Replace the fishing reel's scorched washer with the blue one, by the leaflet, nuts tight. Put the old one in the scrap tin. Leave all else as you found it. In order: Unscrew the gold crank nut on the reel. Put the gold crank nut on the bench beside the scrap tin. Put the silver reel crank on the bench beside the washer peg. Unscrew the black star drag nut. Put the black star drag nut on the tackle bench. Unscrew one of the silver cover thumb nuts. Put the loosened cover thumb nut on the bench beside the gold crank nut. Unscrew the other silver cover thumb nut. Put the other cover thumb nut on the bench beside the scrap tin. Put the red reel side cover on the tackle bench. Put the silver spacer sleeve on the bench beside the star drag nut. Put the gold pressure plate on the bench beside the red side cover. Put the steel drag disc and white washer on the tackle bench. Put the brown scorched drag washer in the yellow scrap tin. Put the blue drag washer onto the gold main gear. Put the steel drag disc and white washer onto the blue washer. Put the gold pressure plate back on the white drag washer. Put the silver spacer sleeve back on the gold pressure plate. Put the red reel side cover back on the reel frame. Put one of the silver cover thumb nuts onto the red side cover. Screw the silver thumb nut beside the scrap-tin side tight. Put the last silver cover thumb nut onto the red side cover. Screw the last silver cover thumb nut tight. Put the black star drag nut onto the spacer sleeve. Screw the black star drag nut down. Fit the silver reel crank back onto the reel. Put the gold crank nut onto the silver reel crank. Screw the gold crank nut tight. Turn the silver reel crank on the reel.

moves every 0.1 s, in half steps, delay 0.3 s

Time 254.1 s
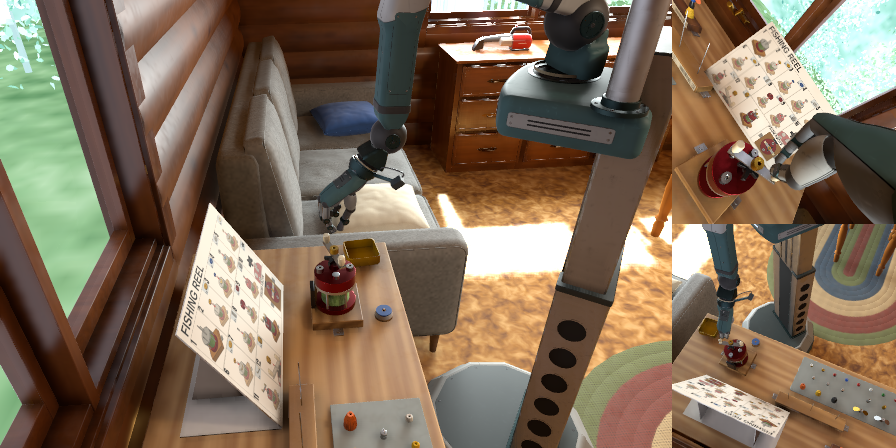C533 R497653487496599510405500469000t515538624i517555624m507543572e538513497

hold
hold
R486502485504492502500t500494500i499506500
R472502471507482502500t500492500i499508500
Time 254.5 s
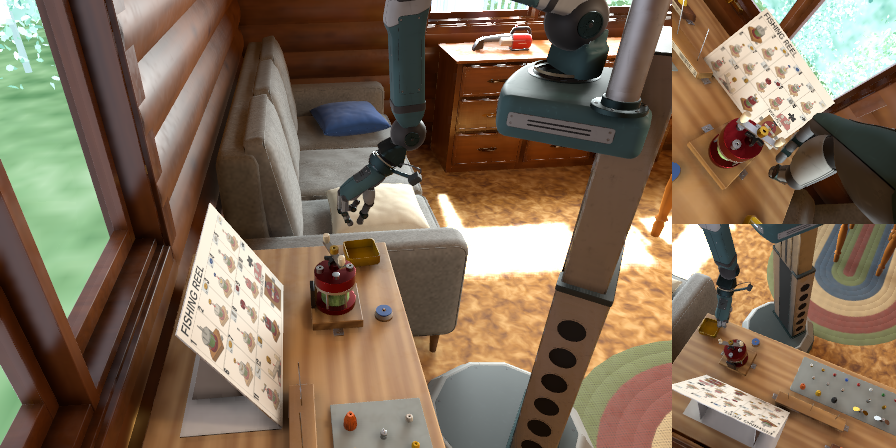C533 R507655496497599510403499475000t515535625i516558625m507544574e537515502

R461504457512474503500
R455506449514470505500
R459506454512474506500i500501500
R468508462508480504500
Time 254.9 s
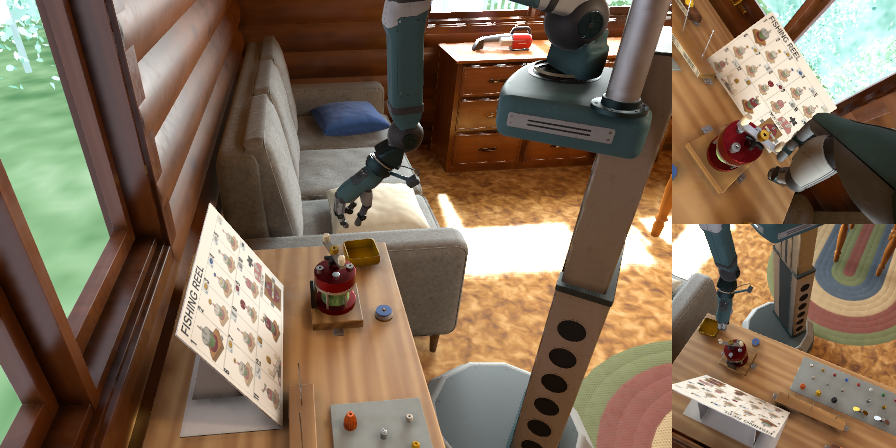C533 R504656494495599512405499469007t515531625i515563625m507544574e537515500

R480520475505486503500
R490532487
R496536495
R500534500500500500500
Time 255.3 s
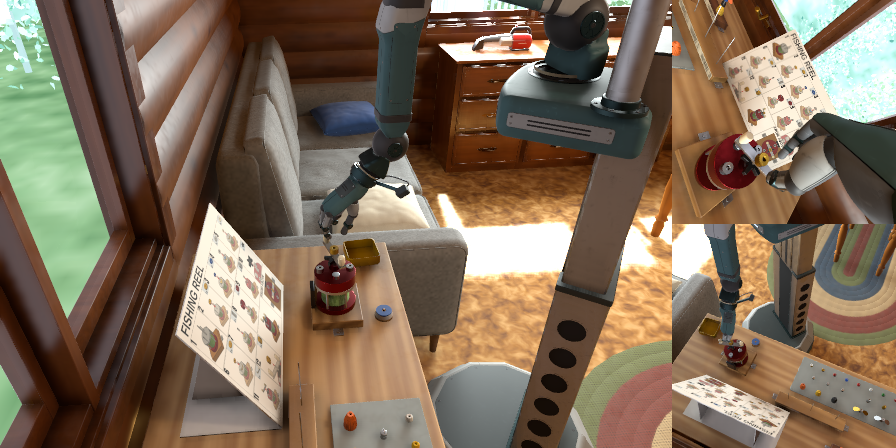C533 R495657485490598520412500453012t515528625i515566625m507544574e537518494

R493524511500502500500
R490512523500506500500
R505504529500508500500
R521502527
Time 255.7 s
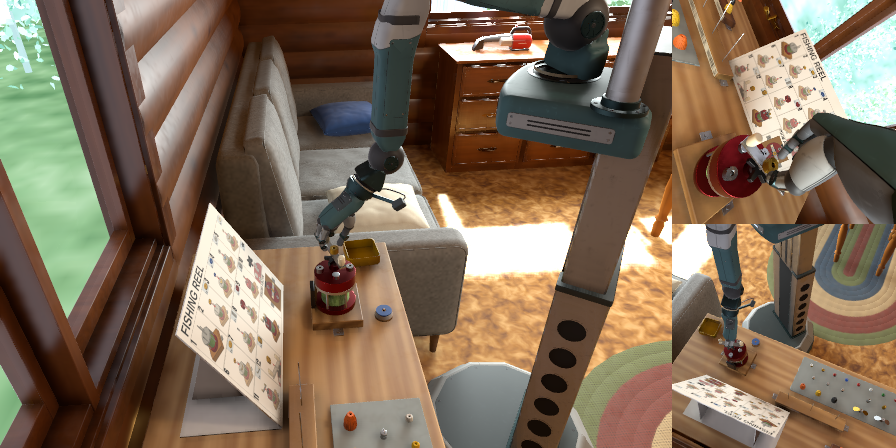C533 R494664483488597521413500450012t515528625i515566625m507544574e534524493

R520500500500498500500
R513500472500492500500
R519500462500490500500
R527500466500492500500
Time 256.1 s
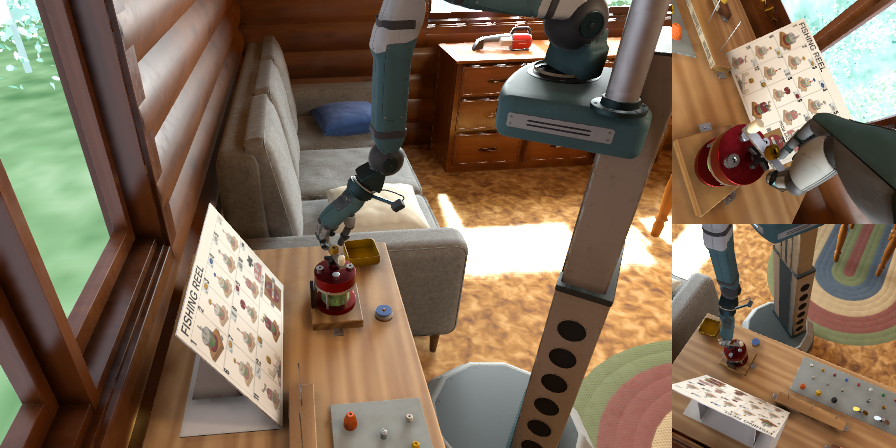C533 R495666488489597521412500453012t515528625i515566625m507544574e533526496

R499500463500492500500i501495500
R459500464500494500500i501494499
R455500492500500500500i500498500
R477500523499508498500
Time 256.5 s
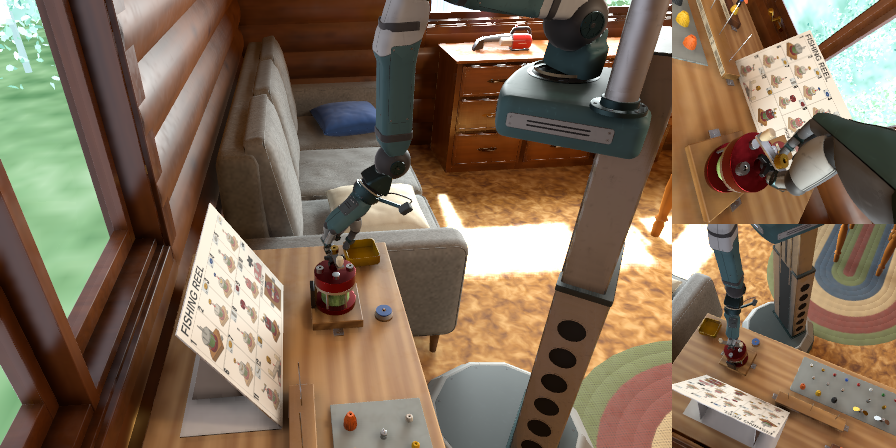C533 R498666482488597520414500449014t515528625i515570626m507544574e534526492

R477498536500510500500t496502499i500501500
R470498536500508500500t492503499
R498498540500506503500
R538500536500506503500t491510498
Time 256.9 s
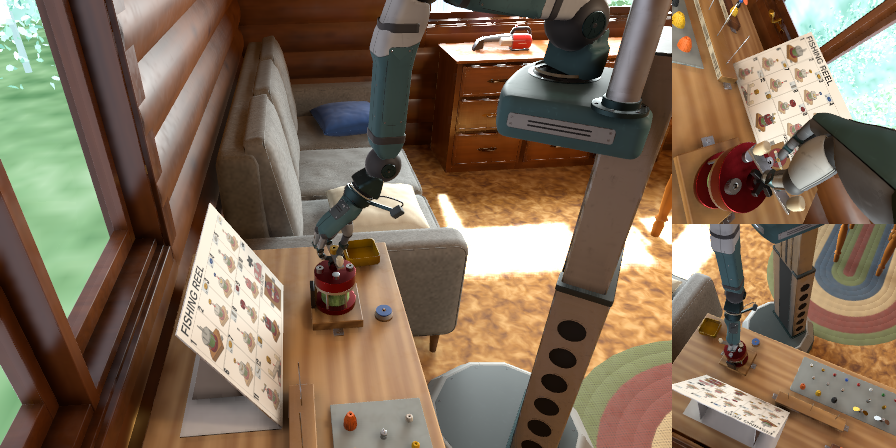C533 R492666480488597520414501449014t522525625i515565626m507544574e534526491

R546500507500500500500t498503499
R526498475500492500500t501500500
R521500466500490500500
R525502467502490499500t502499501
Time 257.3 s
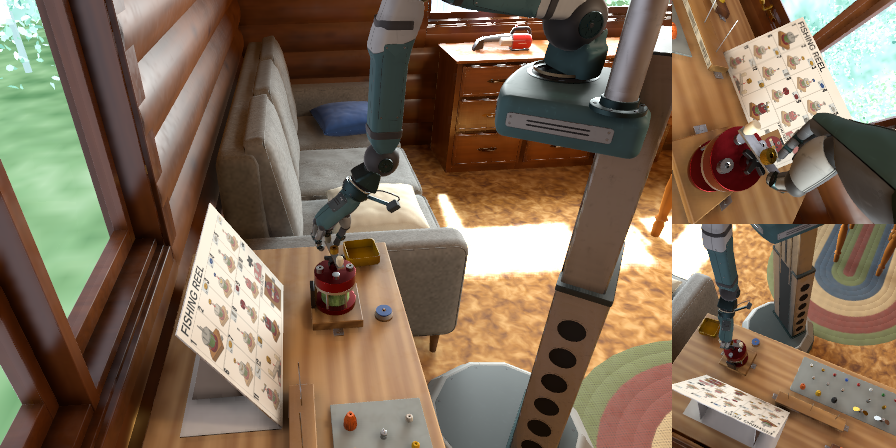C533 R492666487489597521412500453013t515527624i516566625m507544574e533526496

R497502464502492499500i501494499
R462500464500494500500i501493499
R458500492500502500500i500498500
R476500524500508500500
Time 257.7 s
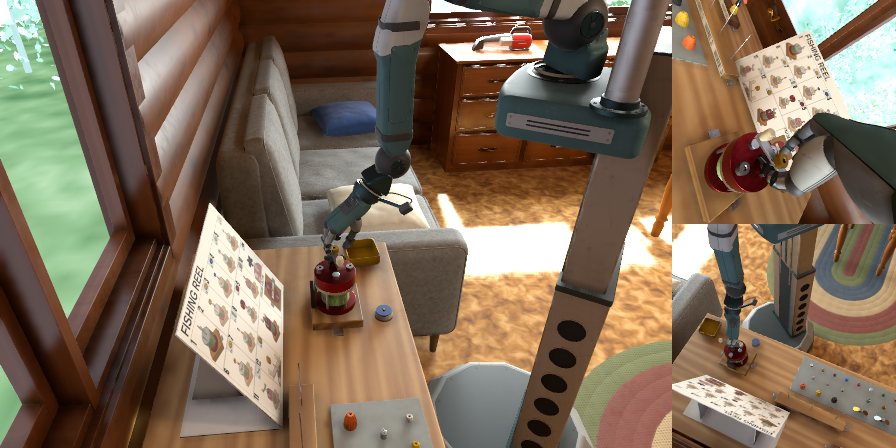C533 R498666482488597520414500449014t514528624i515570626m507544574e534526492

R474498535500510500500i499501500
R469498535500508500500t492503499
R498498537500508503500t489507498
R540502535t494509498
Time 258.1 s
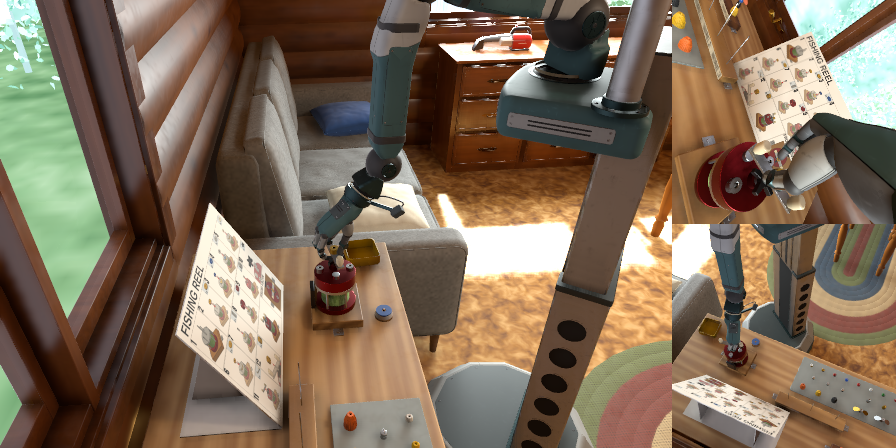C533 R493666480488597520414501448014t522525625i516565625m507544574e534526491

R546500507500500500500t499502499
R526498477500494500500t502500500
R521500466500490500500t502499501
R527502466502490499500t502499501
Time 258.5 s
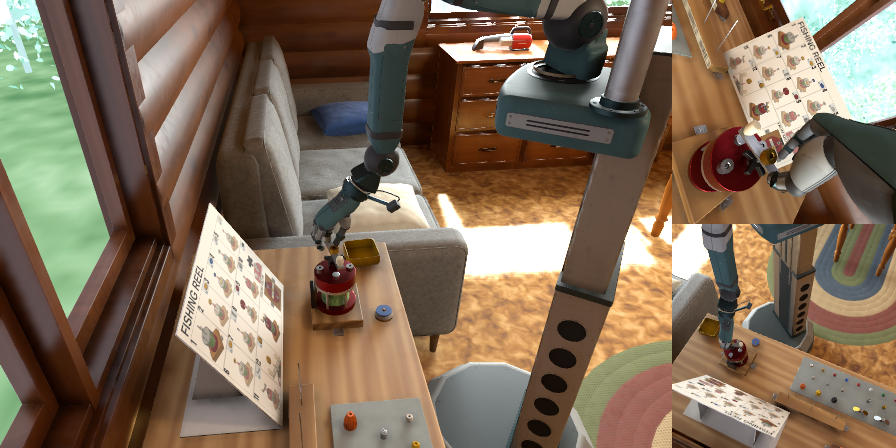C533 R493666488489597521412500453011t513529624i515565625m507544574e533526495

R497502464502492499500i501494499
R460500465500494500500i501493499
R458500492500500500500i501498500
R480500523500506500500
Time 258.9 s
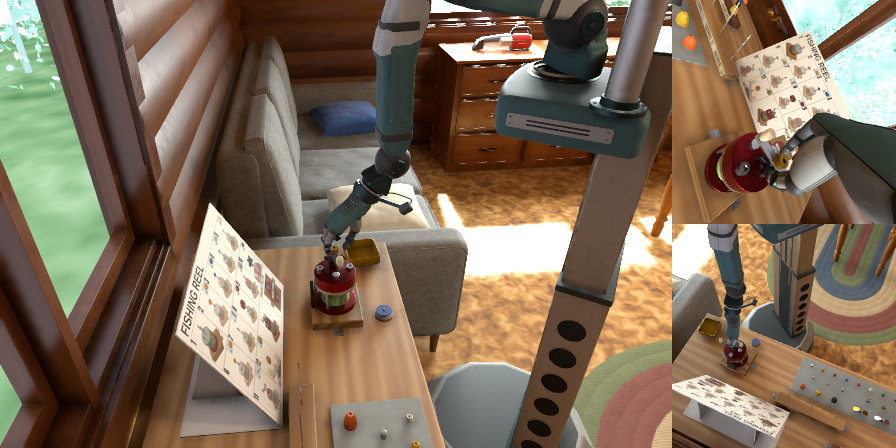C533 R498666482488597520414500449014t515528624i514571626m507544574e534526491

R499498531498508501500t497502499i500501500
R507498525498506501500t492503499
R506500511500502500500t492504499
Rt496503499
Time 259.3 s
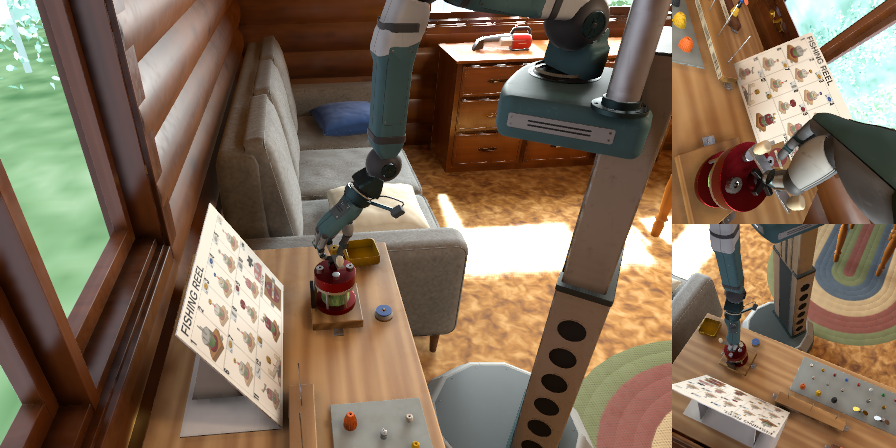C533 R493666480488597521415501448014t521526625i516565625m507544574e534526491

R502500499492510496500t500501500
R501498502485522494500t502500500
R499500506484526492500t503499500
R498500504487522493500
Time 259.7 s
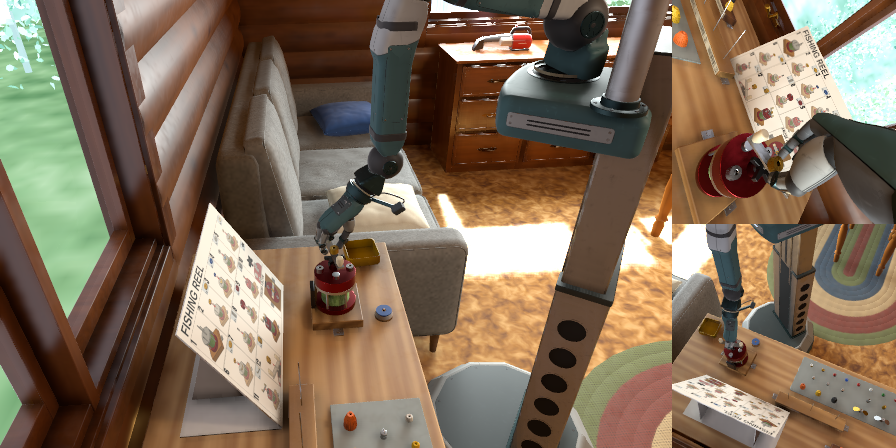C533 R494666483489597520413500450011t513528624i516565625m507544574e534526493

R500500503492514496500
hold
hold
R500500500500500500500
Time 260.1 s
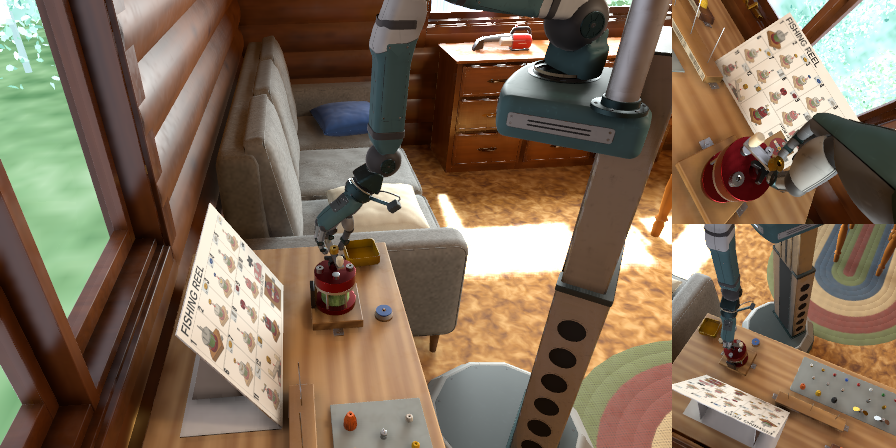C533 R494666484496599511407500464012t515528624i516565625m507544574e534526494

Rt500504500i500496500
hold
Rt500504500i500496500
Rt500499500i500496500
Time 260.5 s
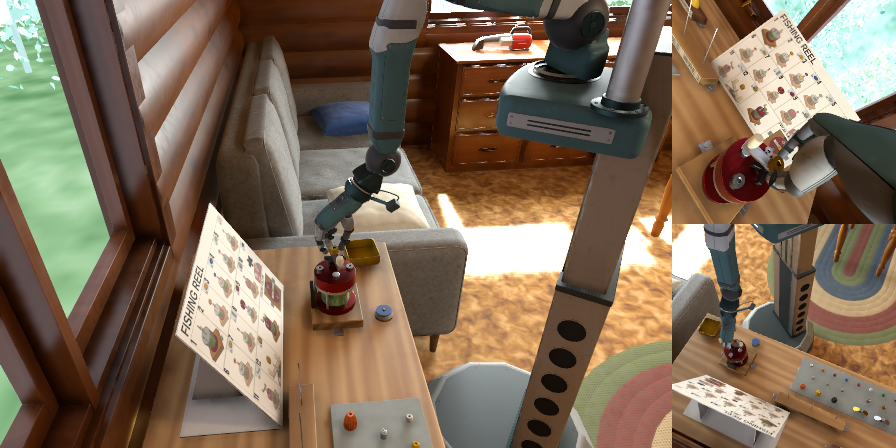C533 R494666484496599510406500467012t515527624i516565625m507544574e534526494

Rt500503499i500497499
Rt501509497i501492497m500500497
Rt501515496i502488496
Rt501515496i502488496m500500497
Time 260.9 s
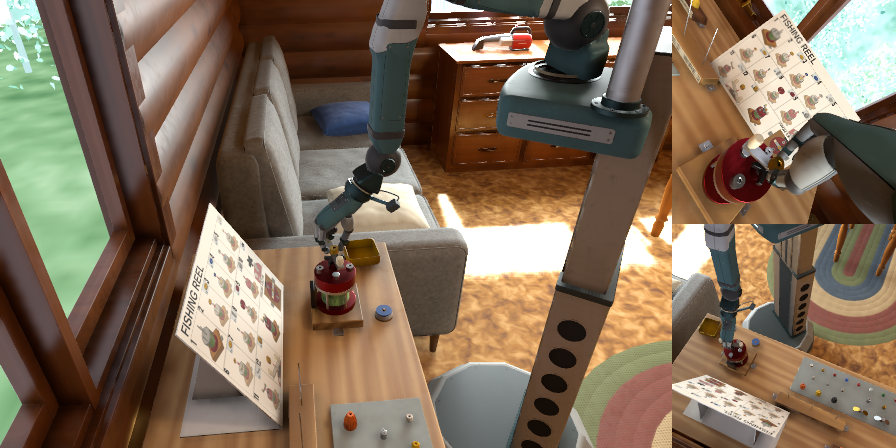C533 R494666483496599510406500466008t515530624i515561626m507544574e534526494

Rt501515496i502487496m500500497
Rm500500497
Rm500500497
Rm500500497
hold
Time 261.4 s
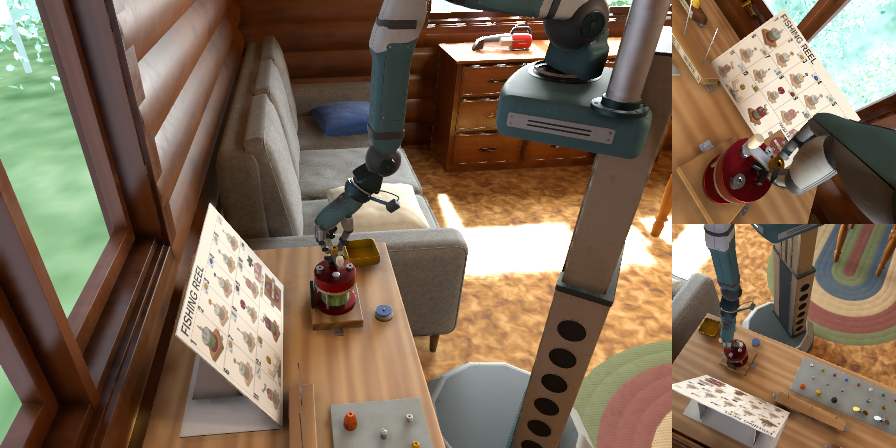C533 R494666483496599510406500466006t515531624i516559625m507544571e534526494

Rm500500497
R500498500
R500494500m500500497
R500484500
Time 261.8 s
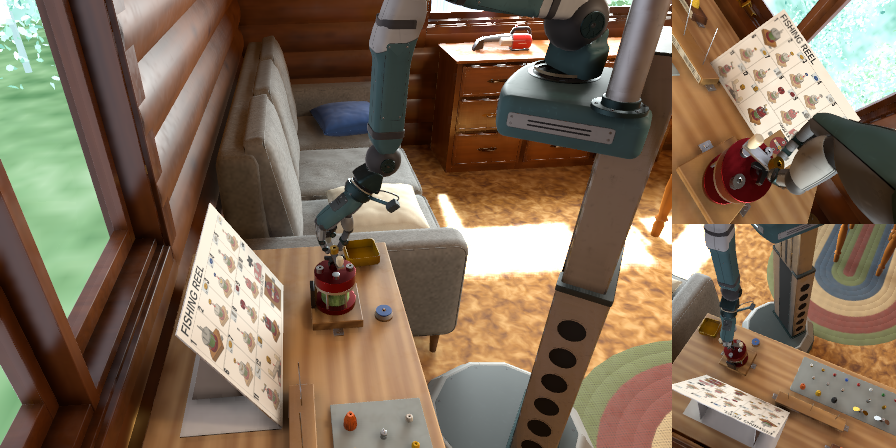C533 R494666483496599510406500466006t515531624i516559625m507544567e534526494

R500472500
R500454500
R501444502t502515495i502487495m500501499
R509454508t501507498i501494498
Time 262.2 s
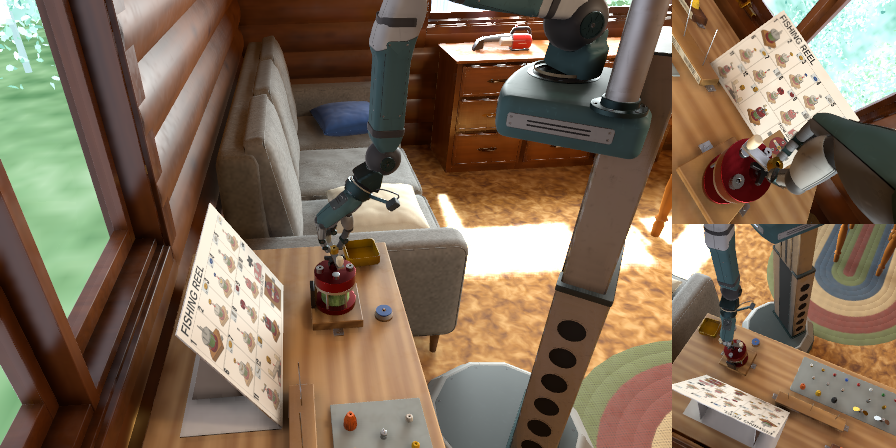C533 R494664483497599510406500466006t515531624i516559625m507544564e534525494

R515466516500504500500t500495503i499507503m499499511
R531486534500506500500t500497501i500504501
R548502549500510500500t500495502i499506502
R563514565500514500500t499498501i499503501
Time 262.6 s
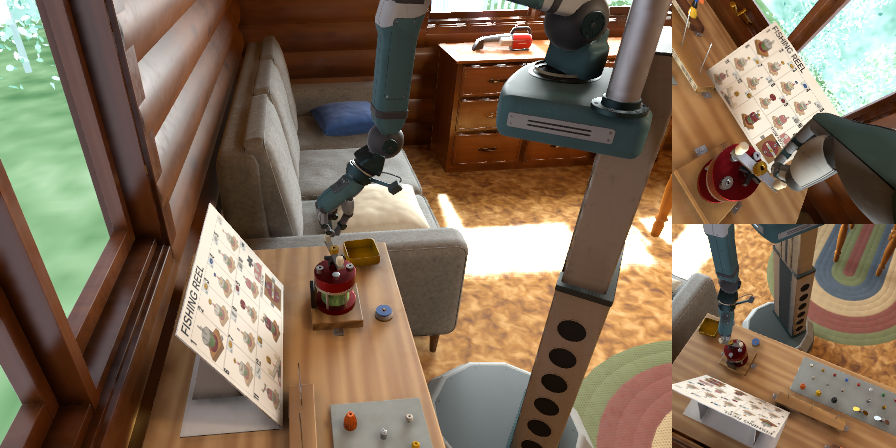C533 R495654484496599510406500467000t516540622i517551623m507545563e537516495

R562516563500514500500
R538510539
hold
hold
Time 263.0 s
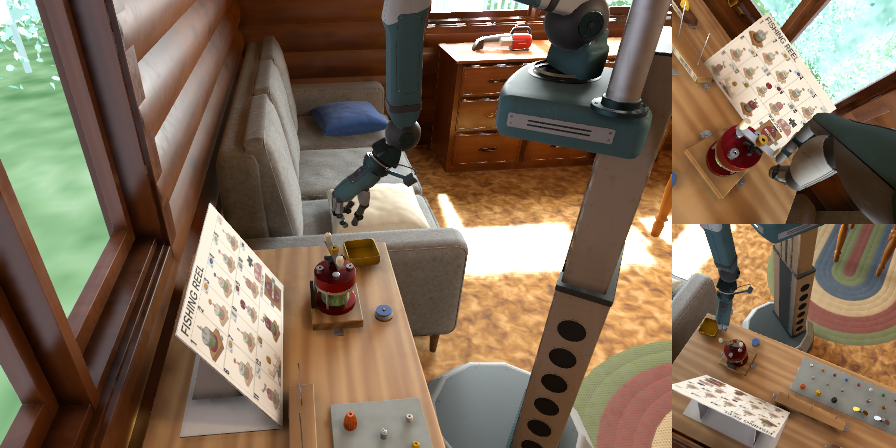C533 R506655495497599510403499474000t515535624i516558625m506544574e537514500

R498500497500502500500t500499500i500501500
R486500488492508499500t500490500i499510500
R472502477484516500500
R460504465479522499500
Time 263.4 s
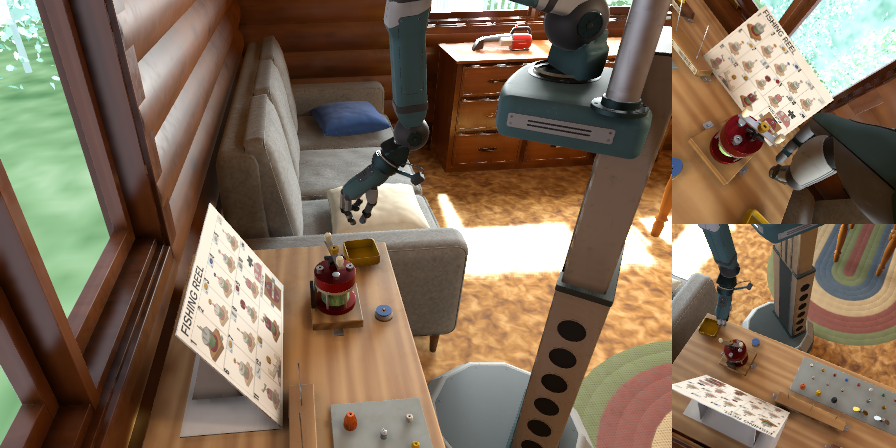C533 R508656498497599510403499476000t515536624i516558625m506544574e536515503

R456504460478524497500
R455502462476524496500
R459502464478524497500
R468510472482518499500
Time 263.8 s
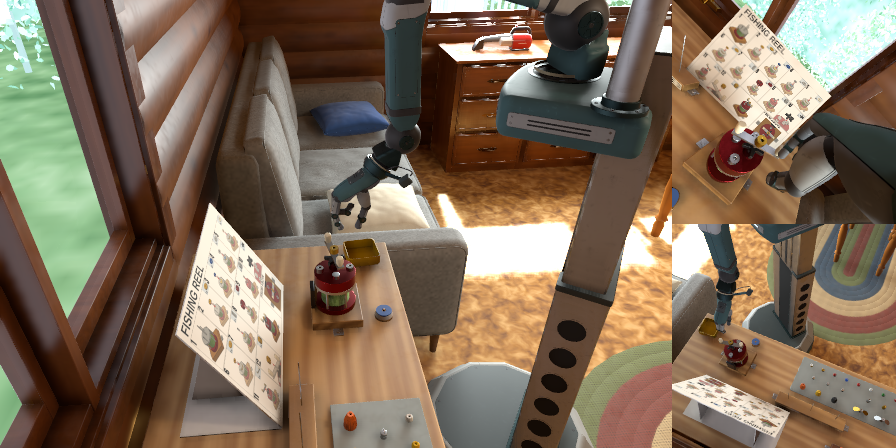C533 R502656492498600499401498489014t515526624i515567625m506544574e536516501

R480518480489512499500
R490530490494506499500
R498536497
R501536502
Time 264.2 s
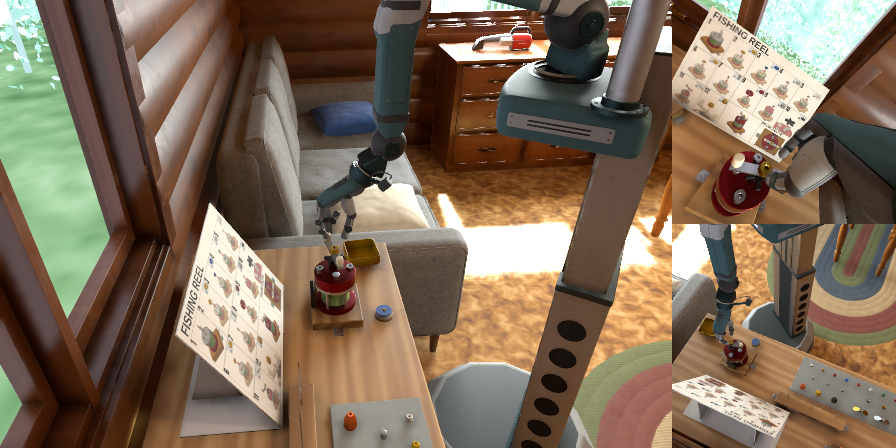C533 R495658485499599485400500503015t515526624i515568625m506544574e536518498

R501526502
R501514502
R500504500
hold
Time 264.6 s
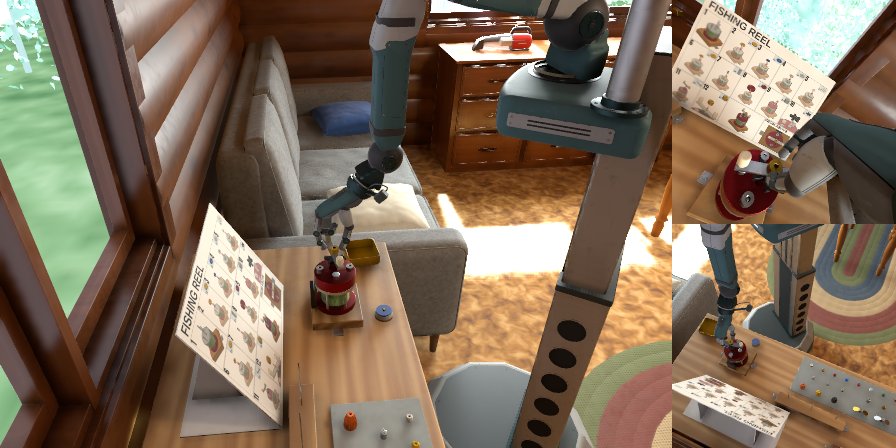C533 R494665484499599483400500505015t515526624i515568625m506544574e533525497

R500500500
Rt500506500i500494500
Ri501490500
Ri500495500
Rt500501500i500497500
